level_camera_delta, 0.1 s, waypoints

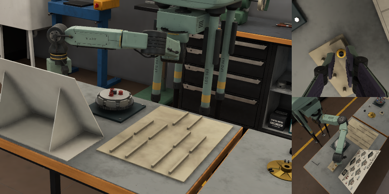R -311 600 1437, 0 100 0, -87 0 -49, 19. Base. Camera 655, 2 38 92, 100 -5 0

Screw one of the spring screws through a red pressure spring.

R500514499500500499499 B500500500
